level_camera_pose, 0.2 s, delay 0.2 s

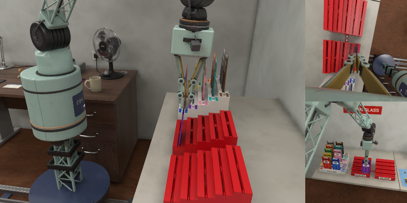R 109 341 774, -6 100 1, -98 -6 16, 1. Base. Camera 535, 0 40 91, 100 0 0
R527585444494600501402494516001 B500500500

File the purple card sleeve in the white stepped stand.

R529566447495600501401495516000
